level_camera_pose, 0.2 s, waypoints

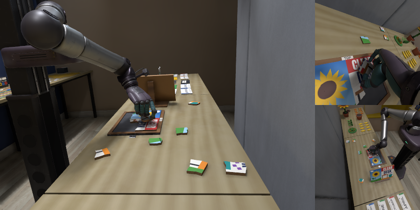R -67 286 815, 1 100 1, 64 0 -76, 28, tips 17 17 107, 17 76 108, 6 45 63, -10 42 56, -22 42 51. Base. Camera 319, -2 27 96, 100 7 0
R483572454501600501564500424028t500500500i500500500m500500500r500500500l500500500 B500500500

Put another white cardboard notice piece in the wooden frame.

R473572454501600500523500403013t500507498i501491497l501499500
